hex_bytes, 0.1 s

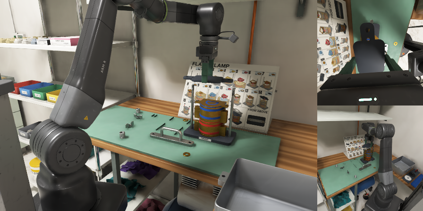R 184 193 875, 0 100 0, -39 0 -92, 86. Base. Camera 448, -1 33 94, 100 2 0

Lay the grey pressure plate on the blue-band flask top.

8518008327FD7F787A4FA800800800
